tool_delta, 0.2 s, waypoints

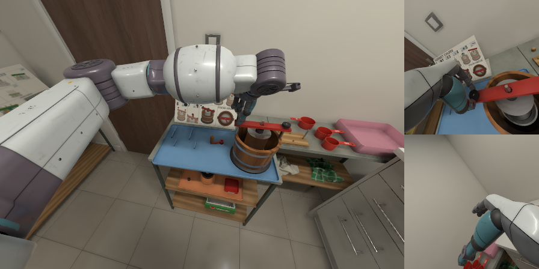R 670 113 124, -13 19 97, 94 -30 18, 119, tips 21 -14 152, 30 130 154, 6 130 155. L 158 338 470, -4 100 2, 14 2 -99, 11, tips 15 -35 153, 30 -78 155, 9 -56 87. Base. Head 10 43. Camera 586, 0 68 73, 100 0 0

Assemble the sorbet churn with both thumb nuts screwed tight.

R500500500t500500500 L500501500500500500489t500479497i503519495m500500499 B500500500
